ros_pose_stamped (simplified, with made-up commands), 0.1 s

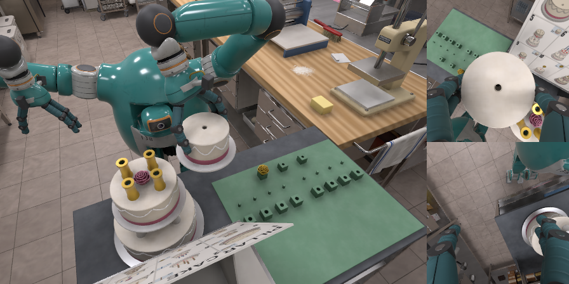R 261 -278 298, 0 0 -100, 0 100 0, 126, tips 0 -75 146, 12 74 147, -12 74 147. L 429 171 395, 26 32 -91, 74 -68 -2, 102, tips 0 61 146, 12 -58 147, -12 -58 147. Base. Camera 854 168 786, -71 4 -71, 8 100 -2
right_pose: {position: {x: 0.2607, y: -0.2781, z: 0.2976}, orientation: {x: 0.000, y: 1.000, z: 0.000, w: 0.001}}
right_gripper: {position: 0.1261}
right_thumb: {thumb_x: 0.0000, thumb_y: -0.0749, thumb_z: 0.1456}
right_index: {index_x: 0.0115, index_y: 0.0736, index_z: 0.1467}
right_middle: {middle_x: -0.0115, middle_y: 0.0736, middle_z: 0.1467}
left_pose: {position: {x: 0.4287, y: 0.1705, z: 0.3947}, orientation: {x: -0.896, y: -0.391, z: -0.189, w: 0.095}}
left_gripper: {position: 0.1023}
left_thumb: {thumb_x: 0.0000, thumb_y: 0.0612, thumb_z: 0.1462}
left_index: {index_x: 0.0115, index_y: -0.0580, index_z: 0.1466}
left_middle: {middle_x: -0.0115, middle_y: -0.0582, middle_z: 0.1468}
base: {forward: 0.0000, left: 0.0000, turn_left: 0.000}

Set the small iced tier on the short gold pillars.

right_pose: {position: {x: 0.2607, y: -0.2780, z: 0.2973}, orientation: {x: 0.000, y: 1.000, z: 0.000, w: 0.001}}
left_pose: {position: {x: 0.4331, y: 0.1258, z: 0.4057}, orientation: {x: -0.896, y: -0.390, z: -0.189, w: 0.094}}
left_gripper: {position: 0.0872}
left_thumb: {thumb_x: 0.0000, thumb_y: 0.0424, thumb_z: 0.1477}
left_index: {index_x: 0.0115, index_y: -0.0413, index_z: 0.1475}
left_middle: {middle_x: -0.0115, middle_y: -0.0424, middle_z: 0.1478}
